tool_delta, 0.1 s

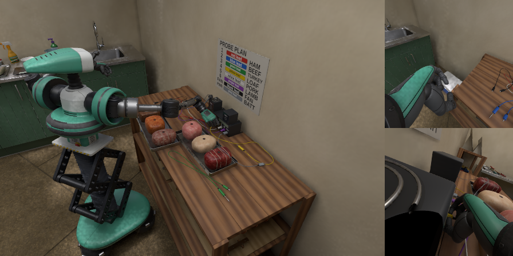R 159 884 1277, 41 91 -2, 43 -21 -88, 0, tips 17 37 106, 18 57 108, 6 46 62, -10 43 55, -22 42 50. L -617 662 1639, 59 81 -6, -4 -4 -100, 11, tips 17 -28 106, 17 -66 108, 6 -44 74, -10 -40 66, -21 -39 60. Base. Camera 905, 0 57 82, 100 0 0

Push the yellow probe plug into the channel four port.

R504499502500500500500t505523484i506477483m500500500r500500500l500500500 L500500500t499500500i500501500m499500500r500500500l500499500 B500500500
